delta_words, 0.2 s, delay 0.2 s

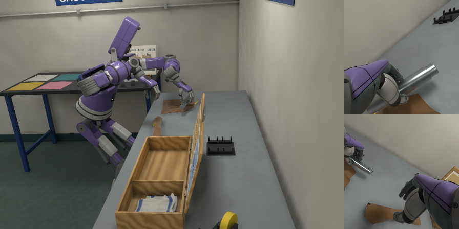R -156 583 1781, -1 100 0, 94 1 -33, 39, tips 15 19 124, 21 74 125, 4 74 125, -12 75 122. L 48 698 1989, -2 100 -5, -94 0 34, 26, tips 15 -27 124, 22 -68 125, 4 -67 125, -12 -68 122. Base. Camera 1628, -2 37 93, 100 6 0

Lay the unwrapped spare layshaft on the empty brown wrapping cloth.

R near 1 tipaway 0t500499499i500500500m500500500r500500500 L up 4 near 1 close 15t501470489i499516495m500509496r500505499 B428498608
